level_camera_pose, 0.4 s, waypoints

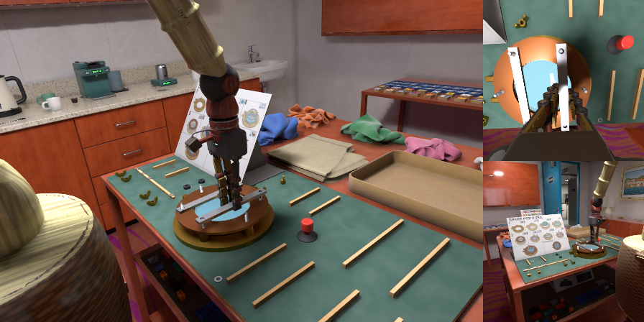R -53 395 681, 0 100 0, 61 0 -79, 20. Base. Camera 487, -3 40 92, 100 8 0
R487599420500600500561500421020 B500500500

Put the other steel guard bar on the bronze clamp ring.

R487602420501600500561499421000
